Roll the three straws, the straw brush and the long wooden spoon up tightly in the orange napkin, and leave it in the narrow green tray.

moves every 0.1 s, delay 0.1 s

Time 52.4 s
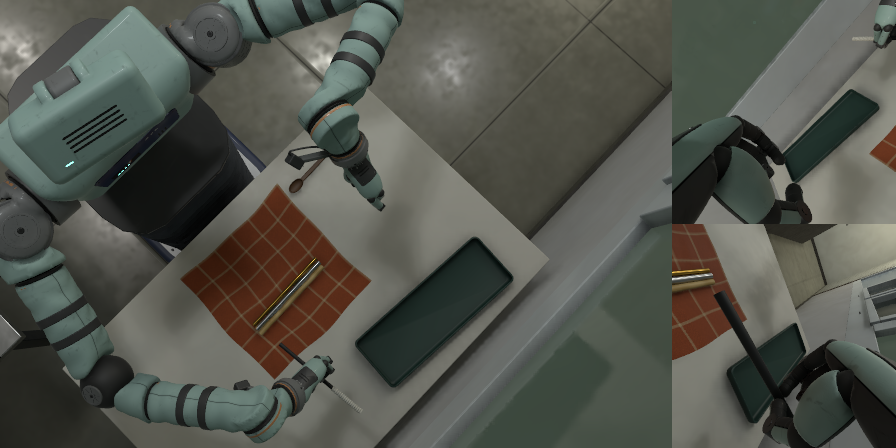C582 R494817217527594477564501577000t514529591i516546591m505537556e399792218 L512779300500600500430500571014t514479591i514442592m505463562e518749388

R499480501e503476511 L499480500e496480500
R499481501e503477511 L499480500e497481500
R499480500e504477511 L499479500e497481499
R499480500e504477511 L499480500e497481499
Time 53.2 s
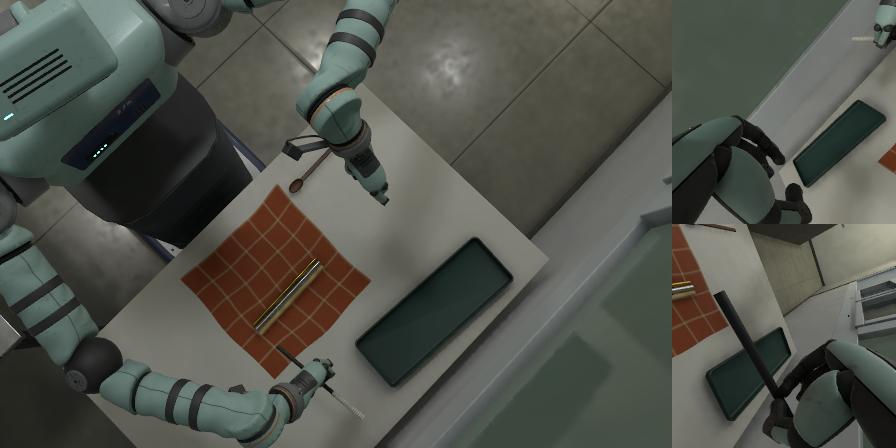C582 R494801217527594477564501577000t514529591i516546591m505537556e401771227 L512762300500600500430500571014t514479591i514442592m505463562e514731389

R498481501e505477512 L499480500e497481499
R499483500500500500500e506476513 L499482500500500500500e497481499
R499488501e507480513 L499488500e498485499
Re506490509 L500493499e499491498
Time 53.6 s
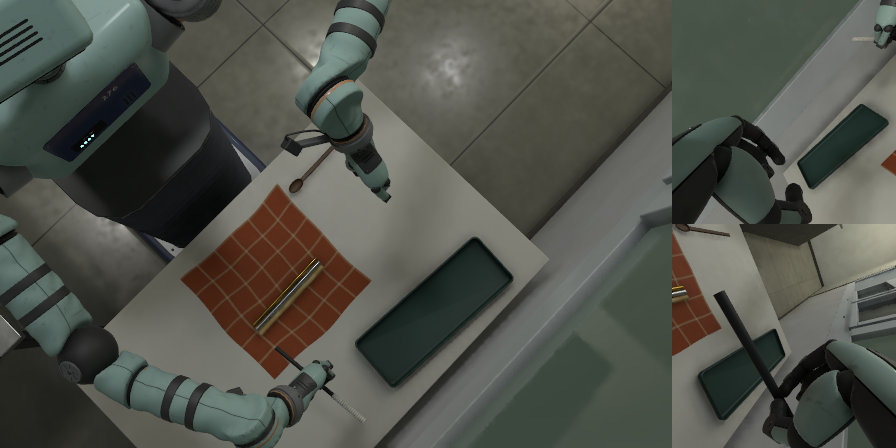C582 R494794217527594478564500577000t514529591i516546591m505537556e402761231 L512754300500600500430500571014t514479591i514442592m505463562e513722389

hold
hold
R499497499500500500500 L499497500500500500500
hold
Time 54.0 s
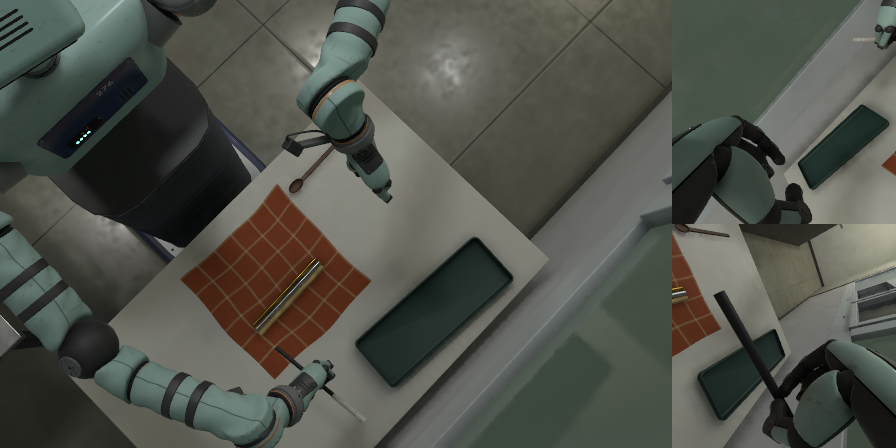C582 R494794217526594478564501577000t514529591i516546591m505537556e403759234 L513754300500600500430500571014t514479591i514442592m505463562e512720389

hold
R495504508500511500500 L495508505
R492513515500522500500 L492521510
R490517519500526499500 L490532514500499500500
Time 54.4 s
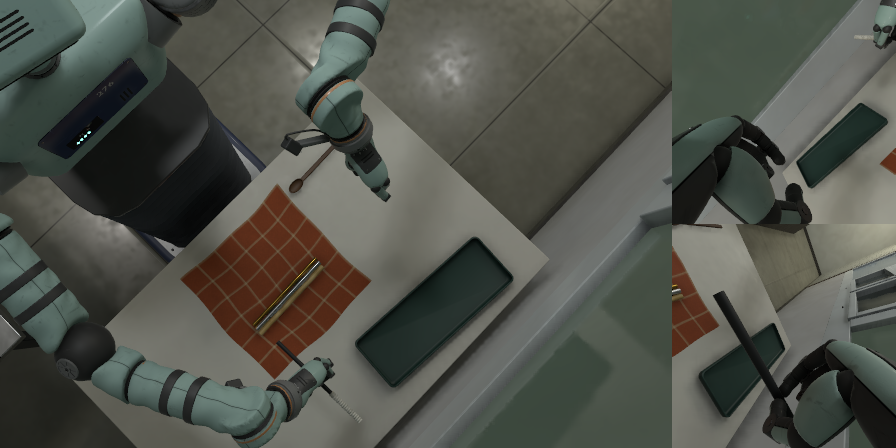C582 R493796219523594475572501569000t514529591i516546591m505537556e400761233 L512757301500600500430500571014t514479591i514442592m505463562e512720390

R490518521500527499500 L489540517
R491518521501527500500t501503499i501497499 L488544518500499500500
R492518520501528500500t501504498e494522509 L487546519
R492518519500528499500i501496498m500500499e498524514 L487546519500499500500
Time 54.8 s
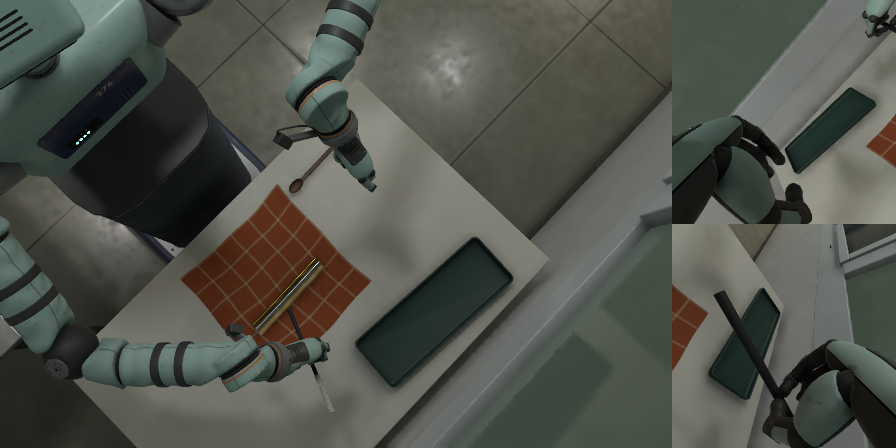C582 R488806228509594467596501529000t515530591i516546592m505537557e391774233 L506779309500600500429500570014t514479591i514442592m505463562e511728398

R491518519500528499500 L487546519
R491518518500529500500m500500498 L487546519500499500500
R491518518500529500500 L487546519500498500500
R491518519500528500500 L487546519
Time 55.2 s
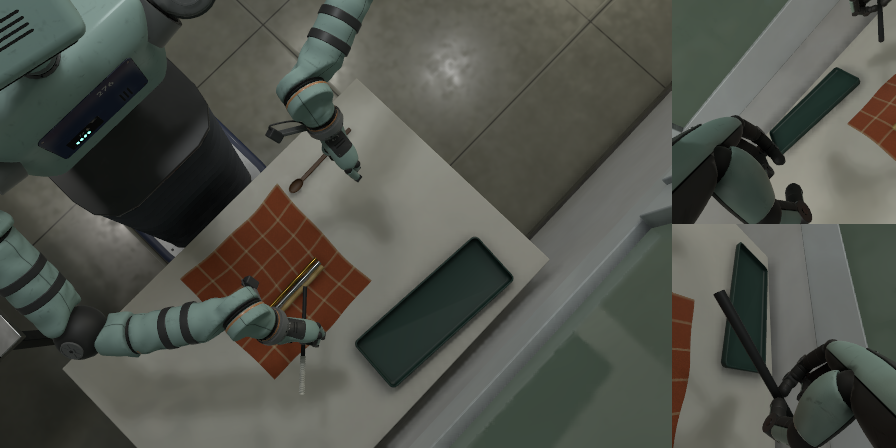C582 R484815236495594466599500486000t515530590i516546592m505537555e392784242 L501801318500600500427500569014t514479591i514442592m505463562e510739402

R491519519500528500500 L487546518500499499500
R491519518500528500500 L488546517
R491519518500528500500 L489546517
R491519517499527500500 L489547516e492528504
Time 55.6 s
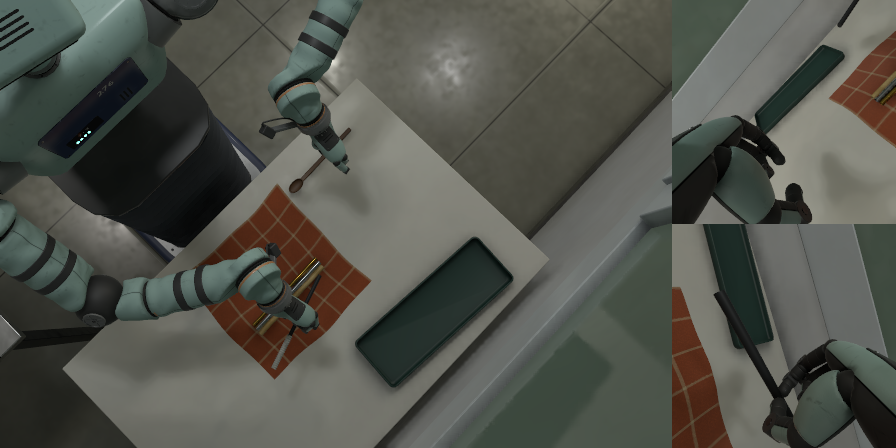C582 R481823244483594471587500450000t515530590i516546592m505537555e395791253 L497819325500600500427500568014t514479591i514442592m505463562e508749405

R492521516499524500500 L490548513500499500500e492528501
R491528518500514500500 L492547511e490529501
R490533519t500503499 L492544511e489527501
R490529515m500500501 L493534508
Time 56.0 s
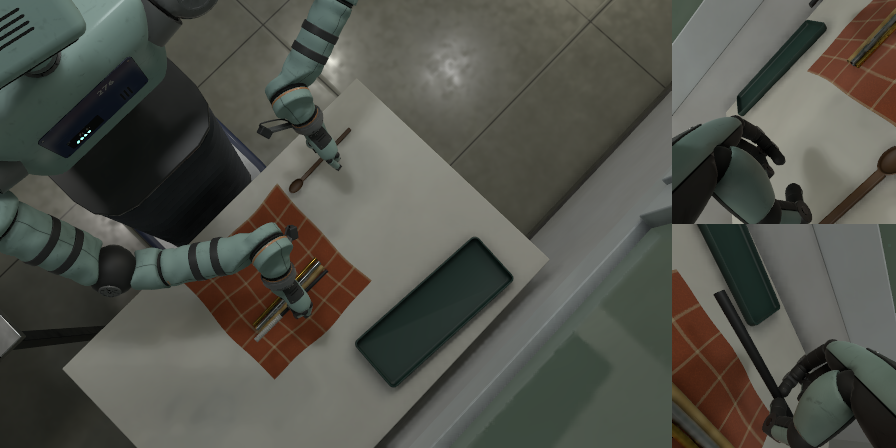C582 R477835252475594476569500428000t515530590i516546592m505537555e398796266 L493842331500600500426500567014t514479591i514442592m505463562e504762407

R493521511 L495523505
R496511506t501503499 L497511503
Rt501502499i500497498
Rm500500501
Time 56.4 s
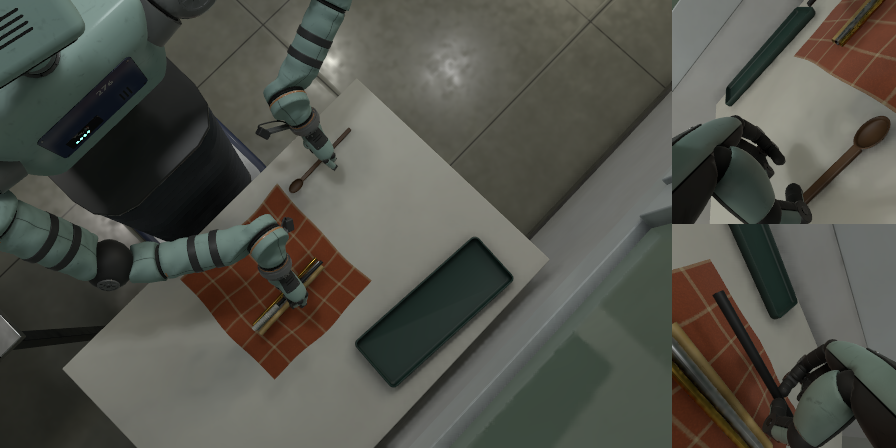C582 R475843256476594476570500428000t515530591i516546592m505537555e396799269 L491851333500600500426500567014t514479591i514442592m505463562e501769407

hold
Rm500500501
hold
hold
L500498500
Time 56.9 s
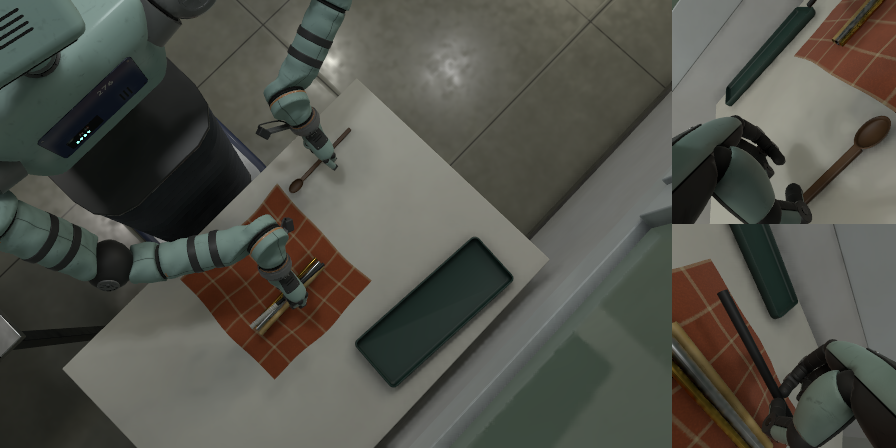C582 R475843256476594476570500428000t515529591i516546591m505537556e395799269 L491851333500600500426500567014t514479591i514442592m505463562e501769407

hold
hold
hold
R499508500 L498509500
R499518500 L498520500
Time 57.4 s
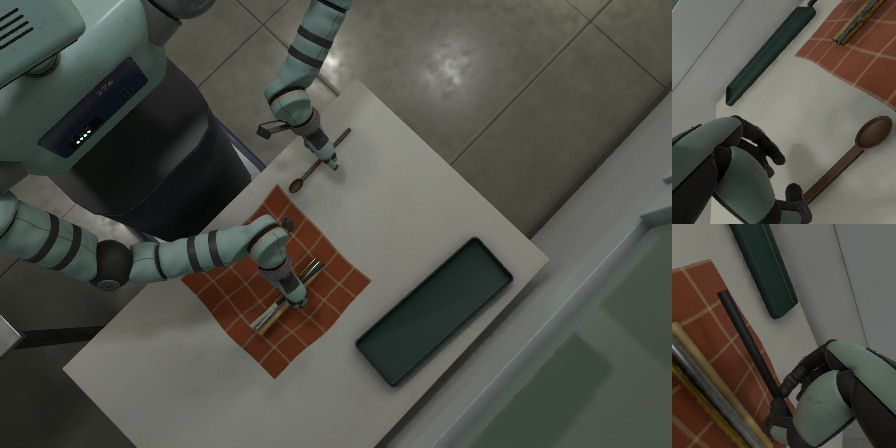C582 R475843256476594476570500428000t515529591i516546591m505537556e395799269 L492851333500600500426500567014t514479591i514442592m505463562e501769407

R499522499 L498521500500499500500
R499522499 L499517500
R499518500 L499513500e498507494
R499513500 L498509500
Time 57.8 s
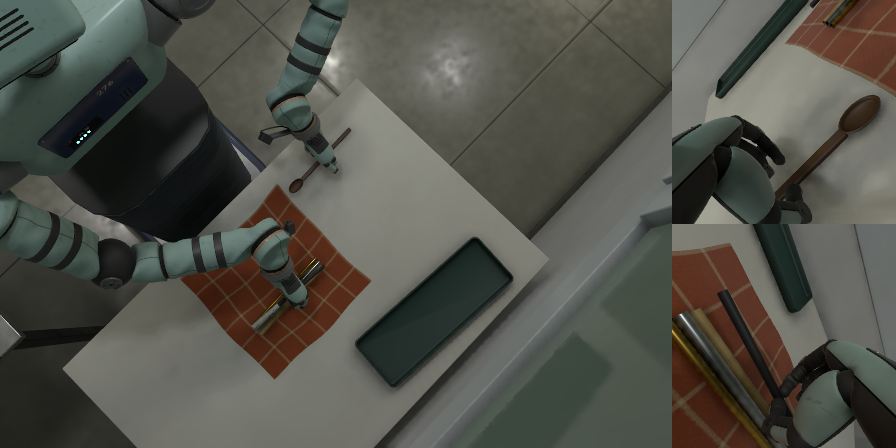C582 R475854255475594476570500428000t515529591i516546591m505537556e396799270 L491861333500600500425500567014t514479591i514442592m505463562e499775406

R499510500
R499507500
R499503500 L499500500
hold
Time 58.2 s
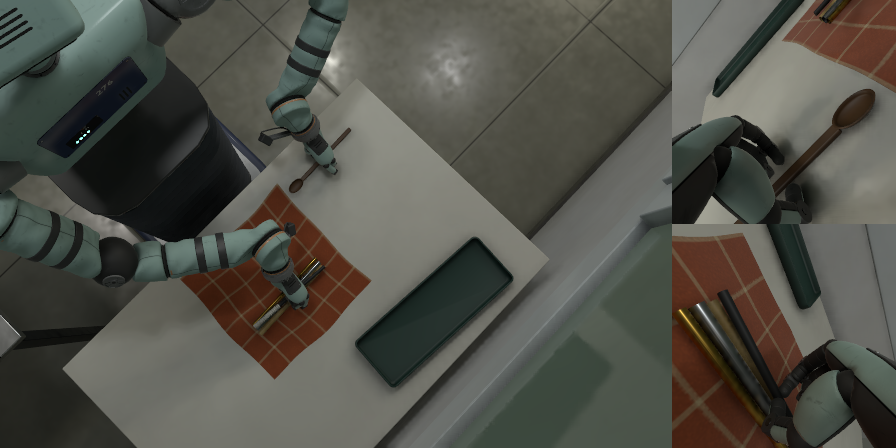C582 R475858255476594476570500428000t515529591i516546591m505537556e397798270 L491862333500600500426500567014t514479591i514442591m505463562e498776404

hold
R500499500500496500500
R500499499500492500500e496500488
R499498499500494500500 Li500499501
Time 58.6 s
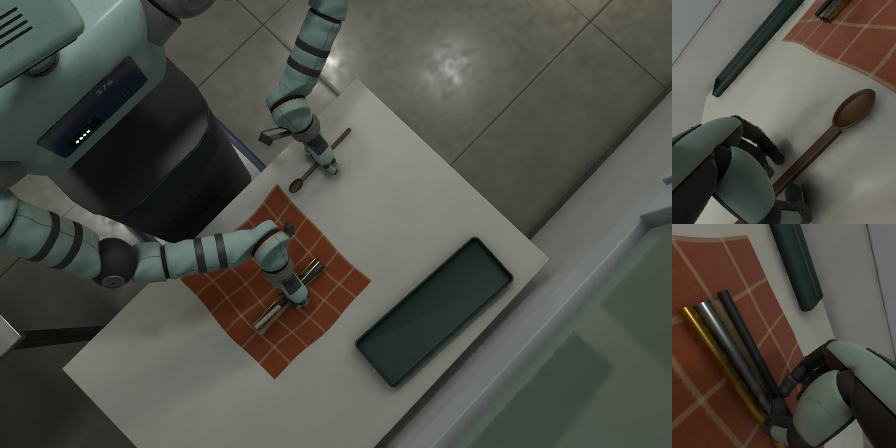C582 R475859255477594475574500433000t515529591i516546591m505537556e397798268 L491862332500600500426500567014t514479591i514442591m505463562e498776404

hold
hold
hold
Rt499501499i500499499 Lt500495500i500504501
Rt500501500i500499500
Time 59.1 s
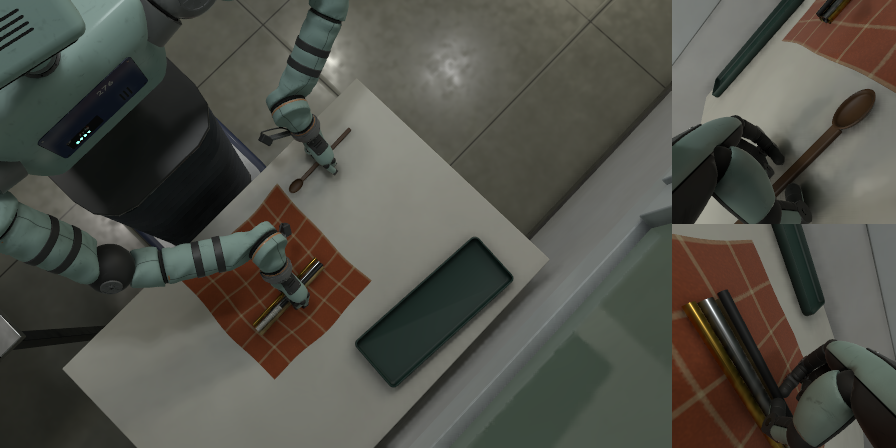C582 R475859255477594474575500434000t515529591i516546591m505537556e396798267 L491862332500600500426500567013t514478591i514443591m505463562e498776404

Rt500499500i500501500 Li500505500
Rt501498500i500502500 Li500505500
Rt501497500i500503500 Li500505501
Rt500497500i499503500 Lt500498500
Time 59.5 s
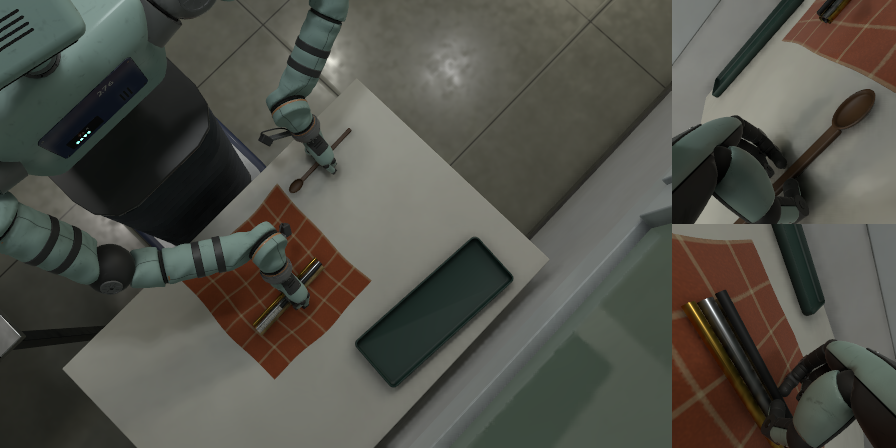C582 R475859255477594474575500434001t515528591i516547591m505537556e396798267 L491862332500600500426500567006t514474590i515448591m505463562e498776404

Rt499499500i499504500m500500503 Lt500498500i500504501
Rm500499504 Lt500497500i500505500
Rm500500504 Lt500497500
Ri500501500m500500503 Lt500500499i500501499
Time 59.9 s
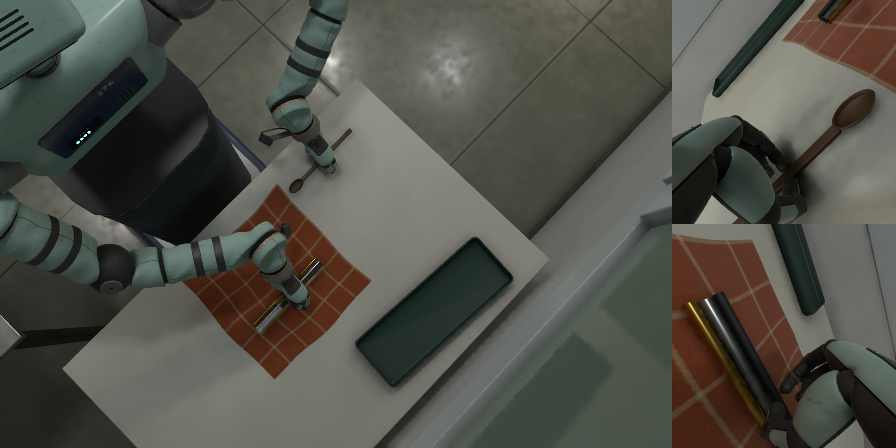C582 R475859255477594474575500434005t515526591i515552592m506537560e396798267 L491862332500600500426500567002t514472591i515453592m506463562e498776404

Lt501497498i501502498m500500498
Lm500500497
Rm500500501 Lt501496499i501503499
Lm500500497
hold
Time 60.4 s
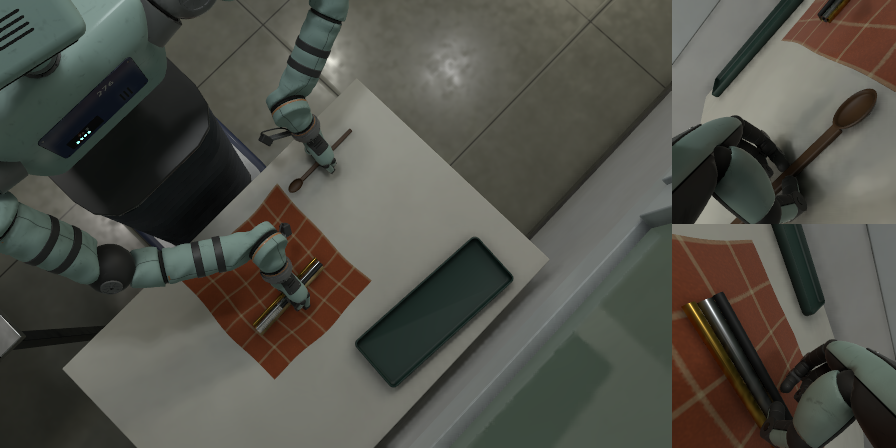C582 R475858255477594474575500434005t515526591i515552592m506537562e396798267 L491862332500600500426500567001t515472590i516453591m506463559e498776404

hold
R499493500 Lm500500497
R499483500
R496477498501500499500
R492476494
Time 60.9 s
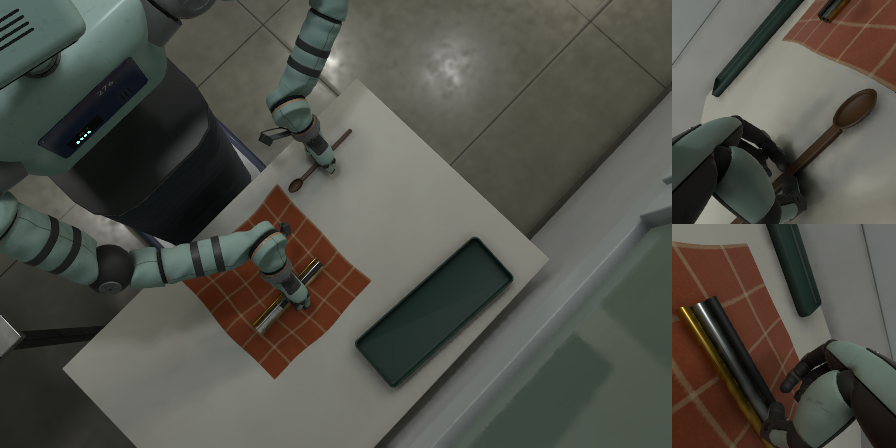C582 R475855255477594474575500434005t515526591i515552592m506537562e395798267 L491862332500600500426500567001t515472590i516453591m506463556e498776404

R483480486502500498500 Lm500499499
R472487476504501497500
R466490470504502496500e461505475
R463492468505502495500e458501474
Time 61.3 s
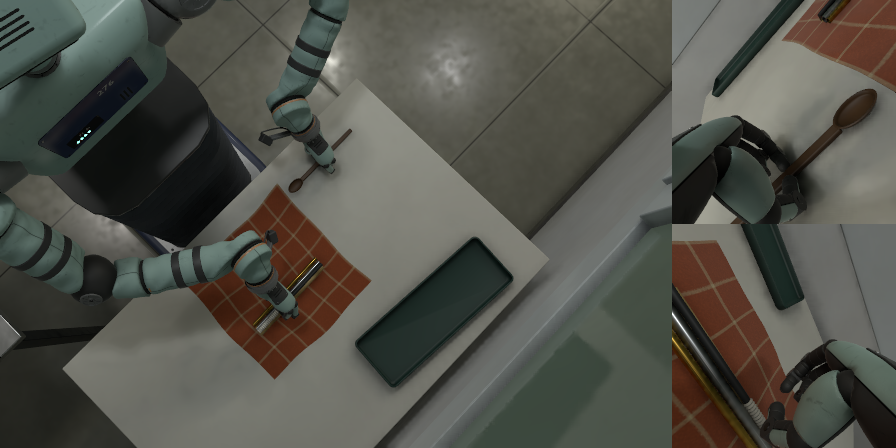C582 R468847249480596478575500434005t515526591i515552592m506537562e385801261 L491862332500600500426500567001t515472590i516453591m506462555e498776404

R462492467505502495500e456499477 L499493501
R462492467505502496500e457497479 L499483501
R462492468505501496500e458494480 L499475500
R462492468505501495500e458490481 L499471499i500504499
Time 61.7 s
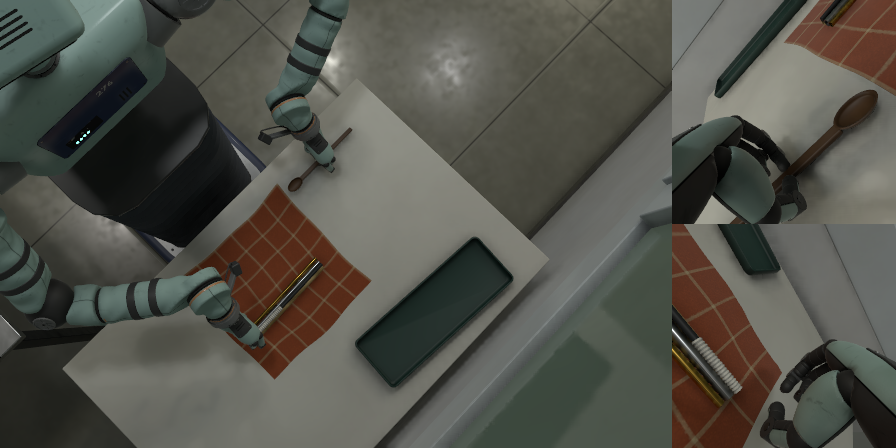C582 R452844234487598486573500432005t515526591i515552592m506537562e366801250 L491859333500600500426500567001t515472590i516453591m506462555e499774405

R462492468505502495500e459486482 L498471495500500499500
R463492468505502495500 L496475488499500498500
R464493469505502496500 L493481476497500497500
R466493471505502496500 L490488463495500495500
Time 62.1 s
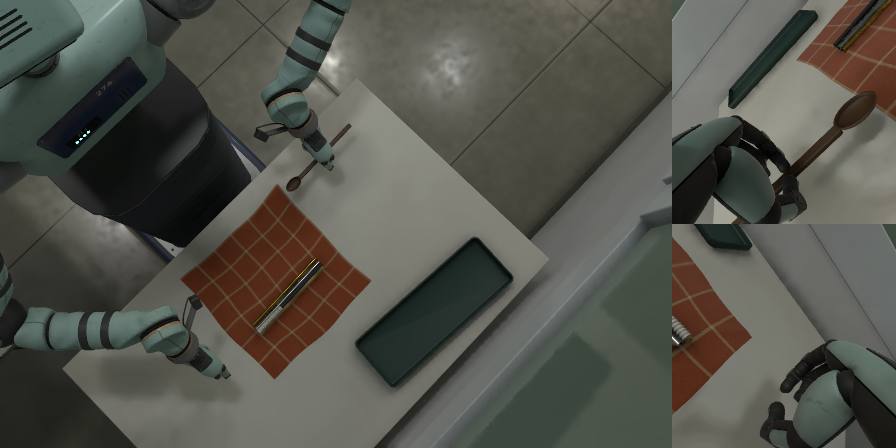C582 R434840219496600495571500430005t515526591i515552592m506537562e343794241 L490847329502600499425502567001t515472590i516453592m506462554e501771404

R473494476504501497500 L488493455494500493500e494530467
R481496484502501498500 L487495452494500493500e492531462
R489497491501501499500 L487496451493500493500e489529461
R495498497 L486496451493500493500e486527461
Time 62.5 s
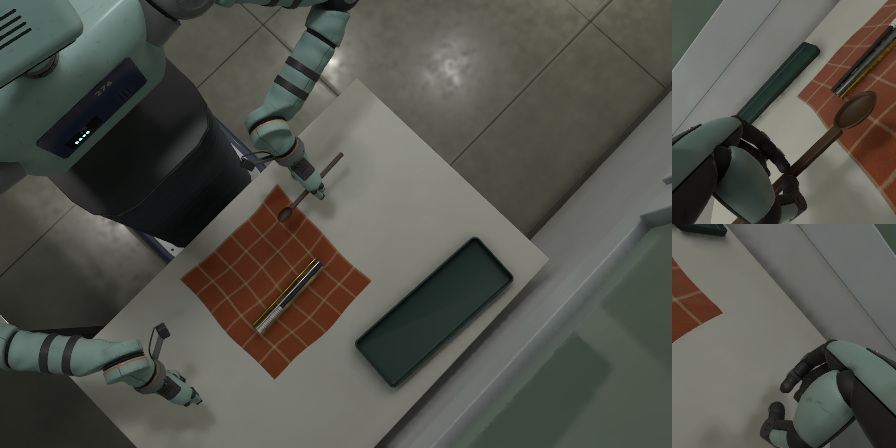C582 R424839210500600500570500429005t515526591i515552592m506537562e335789239 L486844311510599492426513566001t515472590i516453592m506462554e499781393

L486495452493500493500e484523460
L487495453493500493500e484519459
L487495452493500493500e483515458
L487495451494500493500e481511457
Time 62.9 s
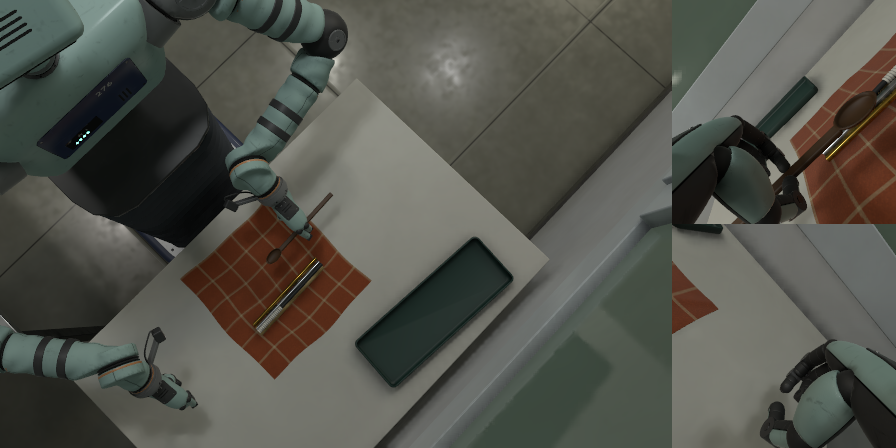C582 R423839209500600500570500428005t515526591i515552592m506537562e334788238 L481843289521596482428527564001t515472590i516453592m506462554e493791375

L488496452494500493500e480507457
L488497453494500494500e480504458
L489499460495501496500e482501463
L492501470e486498472
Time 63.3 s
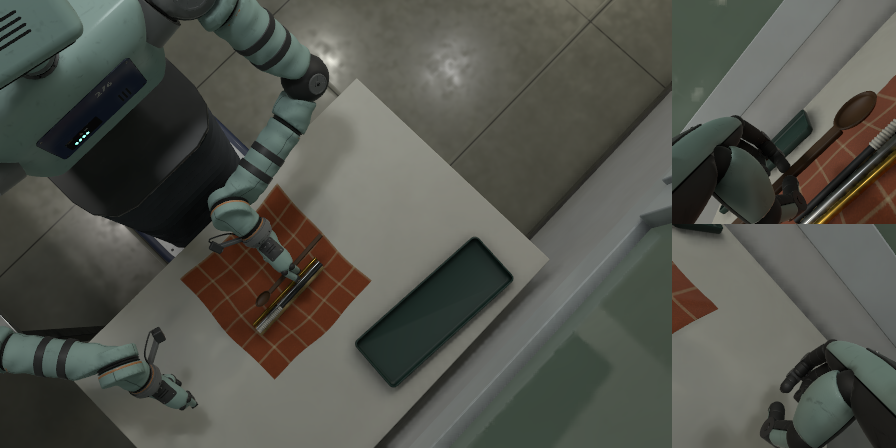C582 R423839209500600500570500428005t515526591i515552592m506537562e334788238 L476841266530592474431540561001t515472590i516453592m506462554e484795355

L495502482e491498482
L499500494e497499492
Li501504497e500499498
hold
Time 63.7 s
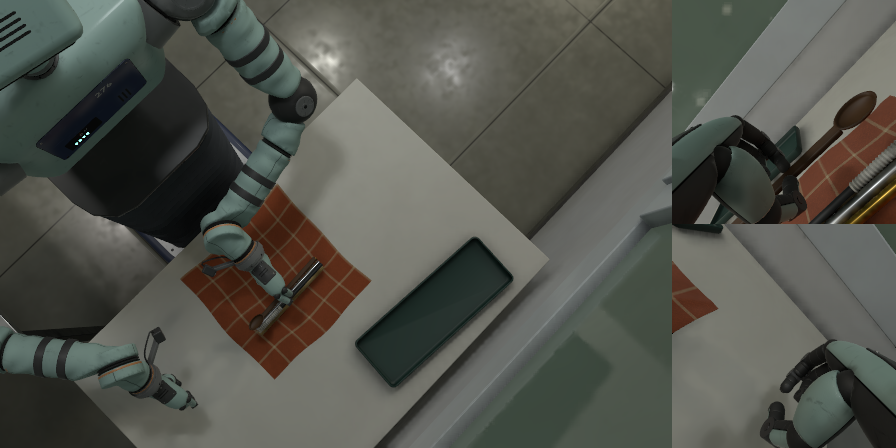C582 R423839209500600500570500428005t515526591i515552592m506537562e334788238 L474842257532591472432542560001t515472590i516453592m506462554e479795347

hold
hold
hold
L501500502
R501499502
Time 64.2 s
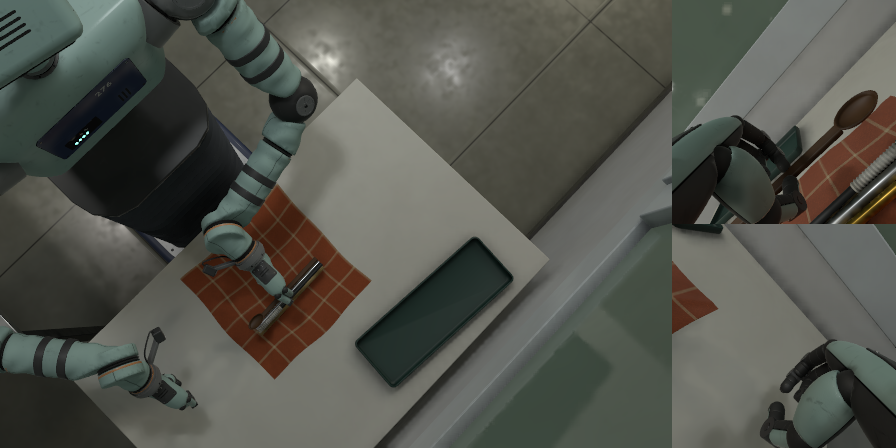C582 R423839209500600500570500428005t515526591i515552592m506537562e334788238 L474842257531591472432542560002t515472590i516453591m506462554e480794347

hold
R500498501
hold
L500500501
L500507502
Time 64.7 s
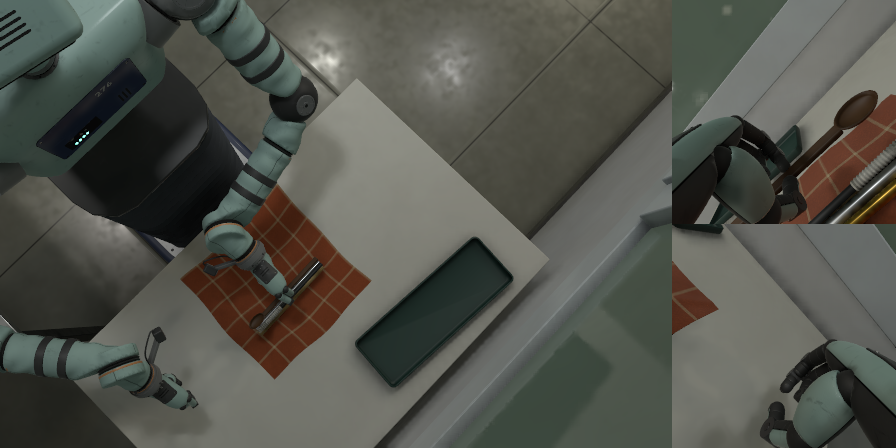C582 R423839209500600500570500428005t515526591i515552592m506537562e334788238 L474843257531591472432542560002t515472590i516453591m506462554e480794348

L500516502500499500500
L500521501
L500521501e493502494
L500517501e495501494
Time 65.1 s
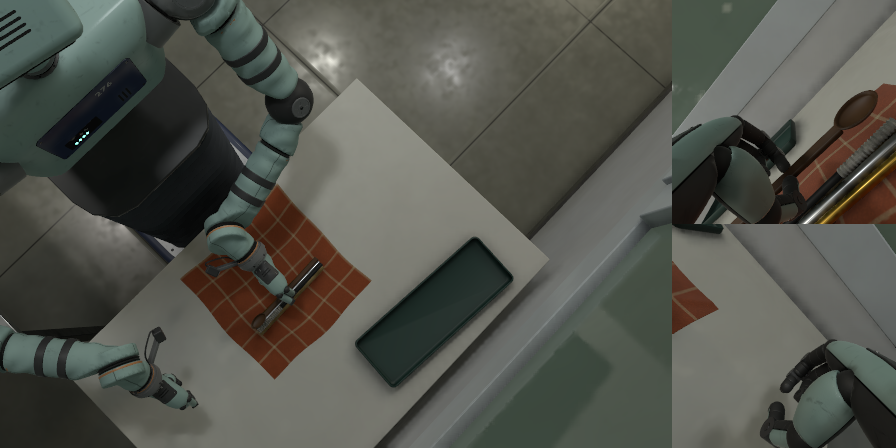C582 R423839209500600500570500428005t515526591i515552592m506537562e334788238 L474851257532591472432542560002t515472590i516453591m506462554e476796346

L501512501e496501496
L500508501e496501497
L500506502e496501497
L500503502e498500498
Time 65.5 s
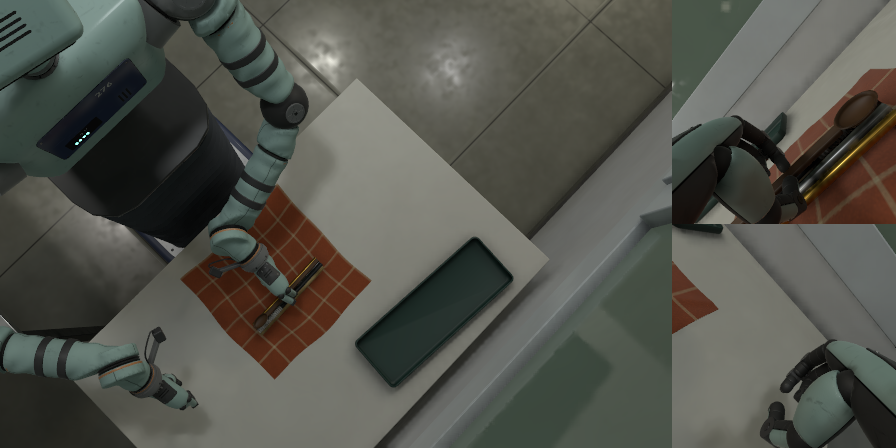C582 R423839209500600500570500428005t515526591i515552592m506537562e334788238 L474856257532591472432542560002t515472590i516453591m506462554e475796345

hold
hold
hold
hold
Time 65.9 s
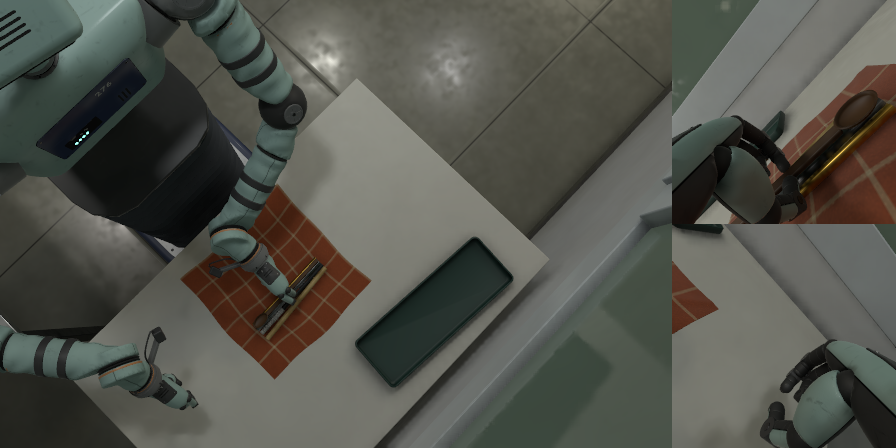C582 R423839209500600500570500428005t515526591i515552592m506537562e334788238 L474857257532591472432542560002t515472590i516453591m506462554e474796345

hold
hold
hold
hold
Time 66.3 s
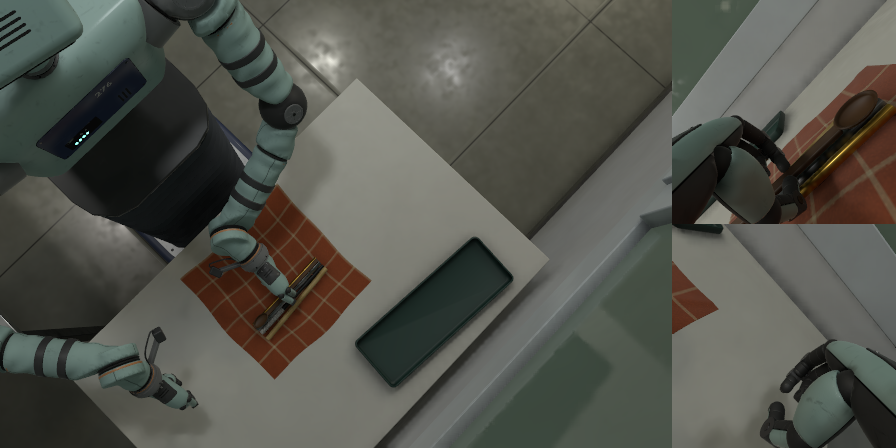C582 R423839209500600500570500428005t515526591i515552592m506537562e334788238 L474857257532591472432542560002t515472590i516453591m506462554e475796345

Lt500498499i500503499
Lt500499500i500501500
Lt500501500i500499500
Lt500502500i500498500
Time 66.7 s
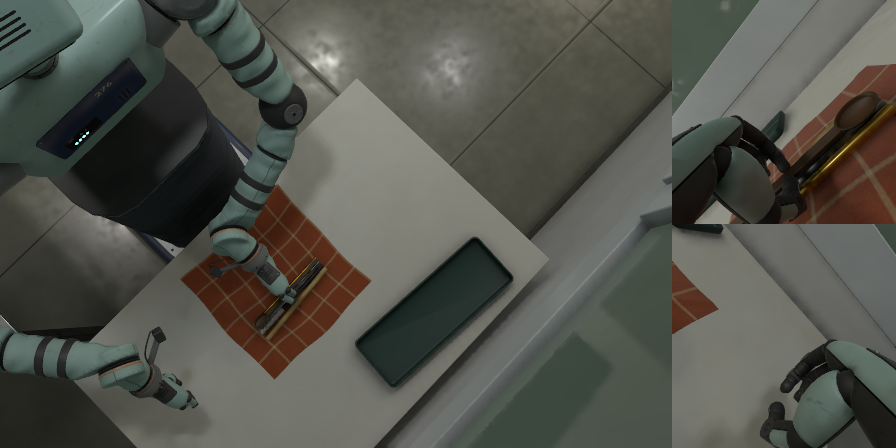C582 R423839209500600500570500428005t515526591i515552592m506537562e334788238 L474857257532591472432542560002t515472591i516453592m506462554e475796345

Lt500502500i500498500
Lt500503500i500497500
Lt500502500i500496500m500500502
Lt500500499i499496500m500501504
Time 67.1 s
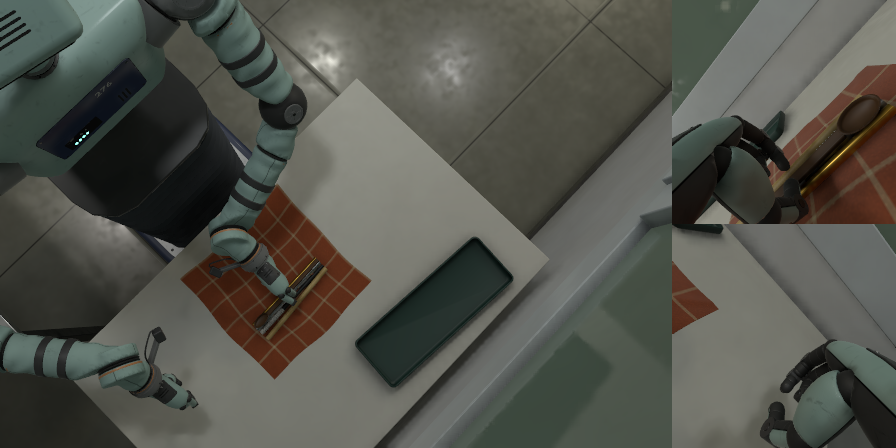C582 R423839209500600500570500428005t515526591i515552592m506537562e334788238 L474857257532591472432542560007t515475591i516449592m506462555e475796345

Lt500499500m500500505
Lm500500505
Lm500500504
hold
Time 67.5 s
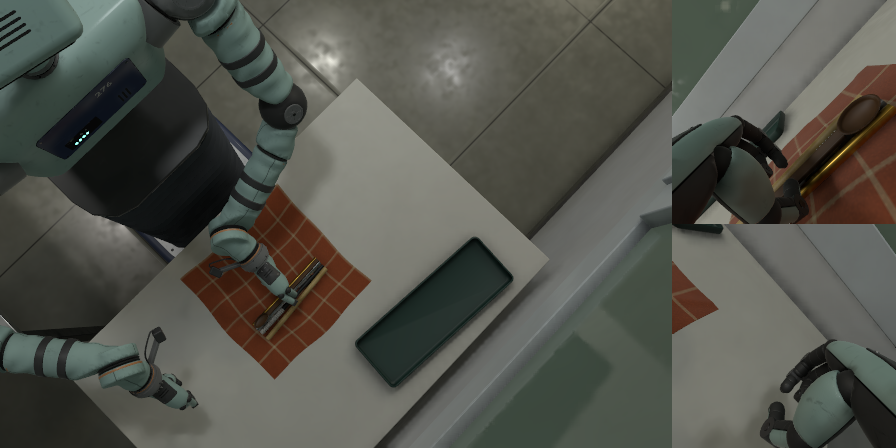C582 R423839209500600500570500428005t515526591i515552592m506537562e334788238 L474857257532591472432542560007t515475590i515447592m506463560e475796345

L500494501
L500483501
L503475504
L509472510
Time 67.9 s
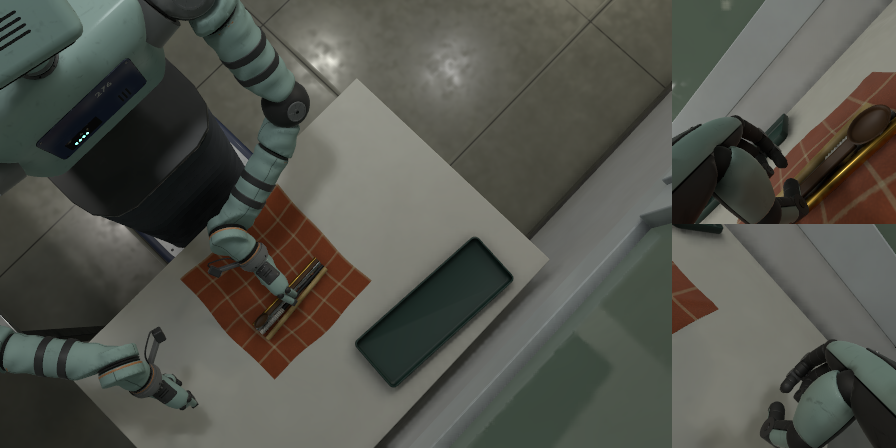C582 R423839209500600500570500428005t515526591i515552592m506537562e334788238 L474853257532591472432542560007t515474591i515447592m506463562e476796346

L515474516e521494516
L516480517e520493515
L513487513e514495512
L507493507e506497506
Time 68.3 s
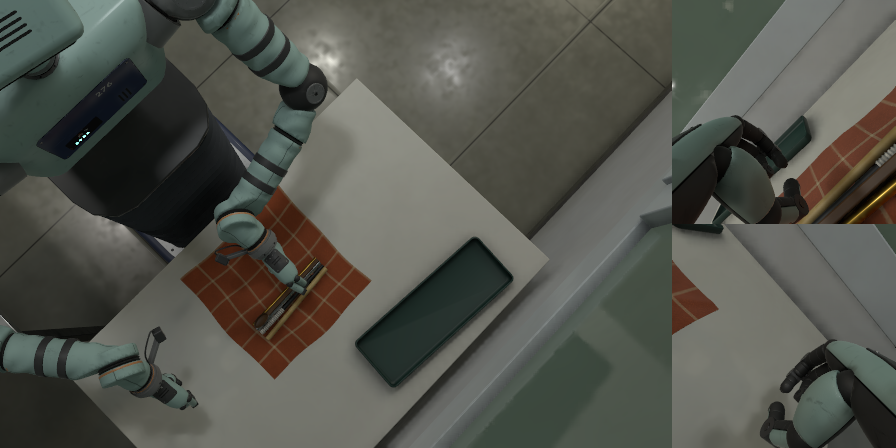C582 R423839209500600500570500428005t515526591i515552592m506537562e334788238 L480843263532591472432542560007t515474591i515447592m506463562e484794353

Le501499501
hold
hold
Li500500501
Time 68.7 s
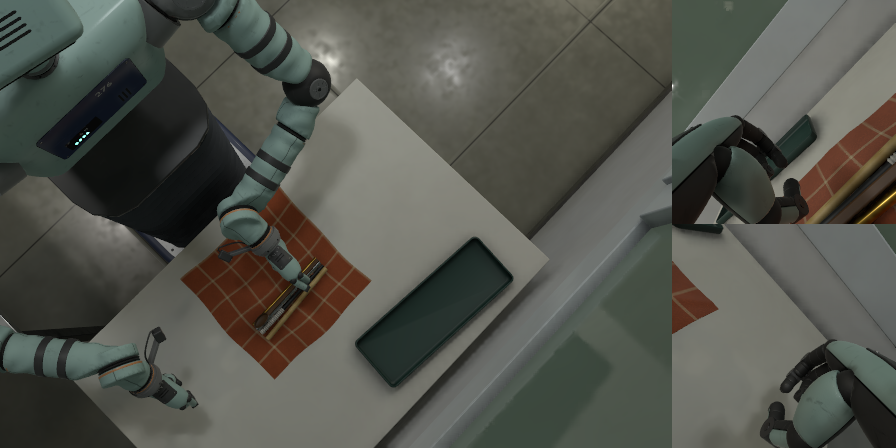C582 R423839209500600500570500428005t515526591i515552592m506537562e334788238 L481842264532591472432542560007t515474591i515447592m506463562e486793355

Lt500504506i499494507m499500507
Lt500516513i500481513m498493525
Lt501529513i501473512m498469540
Lt499528507i503472504m498450534
Lt498520501i504483499m500461519
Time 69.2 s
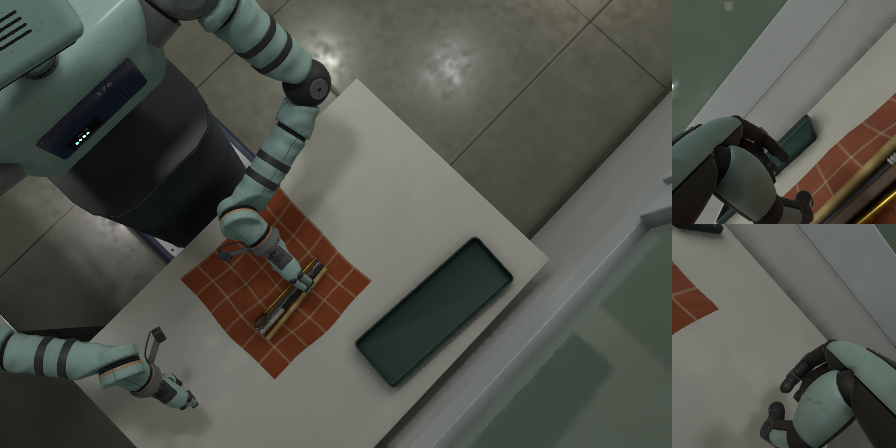C582 R423839209500600500570500428005t515526591i515552592m506537562e334788238 L481842264532591472432542560034t515489603i514428605m504457588e486793355

Lt498510498m501476502
Lt499505498m501489499
Lt500502499
Lm500496500
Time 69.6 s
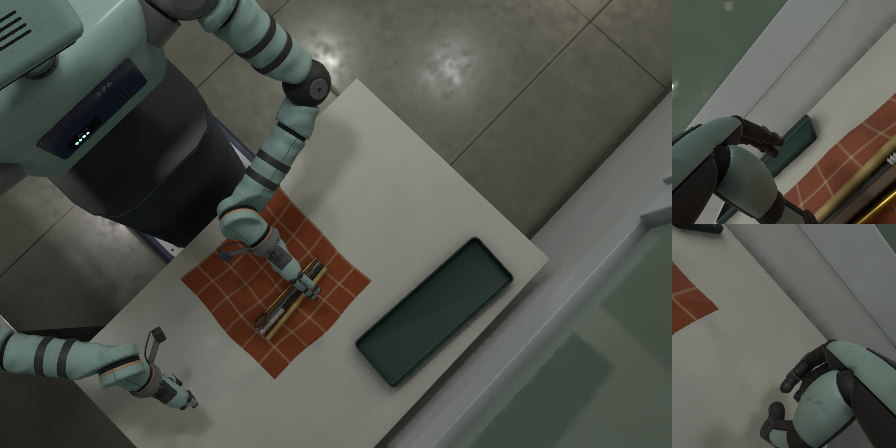C582 R423839209500600500570500428005t515526591i515552592m506537562e334788238 L481842264532591472432542560081t513509603i518411604m504415605e486793355

Lt500501500
hold
Rt500500501i500501502m500500501
Rt500494506i499509509m499500507
Rt500481513i500522513m498511528
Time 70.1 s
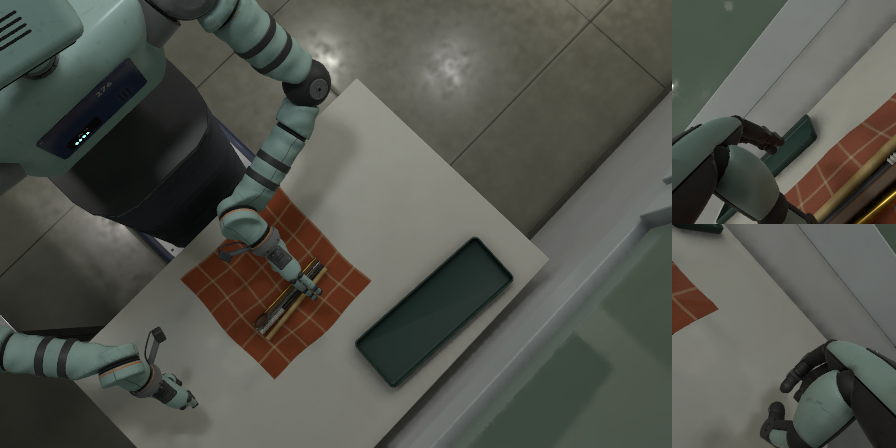C582 R423839209500600500570500428006t515526591i515553593m505536563e334788238 L481842264532591472432542560081t513511603i518411604m504411605e486793355

Rt500471512i501531510m498535540
Rt500470506i503526504m499547534
Rt498480500i503513499m500539515
Ri502505499m500524502
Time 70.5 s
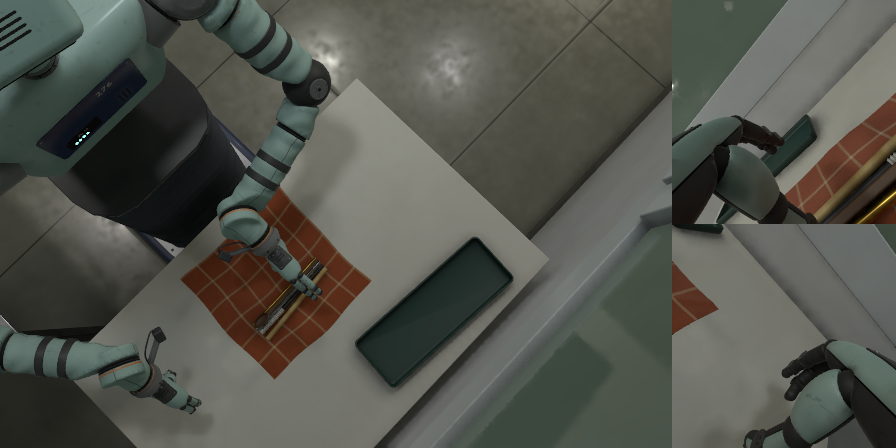C582 R423839209500600500570500428071t514496604i516586605m503573606e334788238 L481842264532591472432542560081t513510603i518411604m504411605e486793355

Rm500512499
hold
Rt500499500
hold
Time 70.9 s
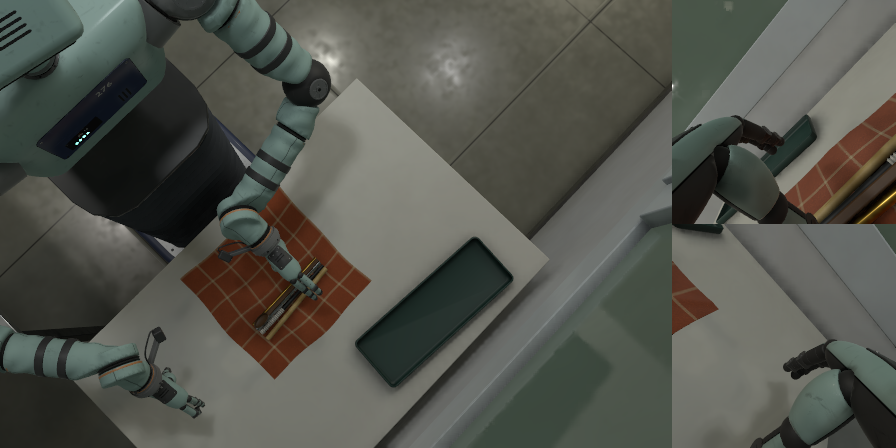C582 R423839209500600500570500428080t513490603i517588605m503590605e334788238 L481842264532591472432542560081t513510603i518411604m504411605e486793355

hold
R512499505500504500500t500505501i501499500m500499500 L512498501502494504500t500496501i500501500m500502500
R526500509500510499500t500511501i501493501m500493500 L526497501505487509500t500489501i500506501m500507500
R538500512499514500500t500512501i500488500m500488500 L536497502507483513500t500484501i500511501m500513500
